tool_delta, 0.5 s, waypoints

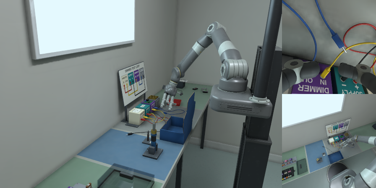R 184 627 1685, -36 93 -10, -1 -11 -99, 28, tips 0 -27 157, 30 124 157, 0 25 160, -30 123 159. Base. Camera 1506, 1 30 95, 100 -2 0

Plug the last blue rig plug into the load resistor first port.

R522511519497499487501t500500500i500500500m500500500r500502498 B500500500
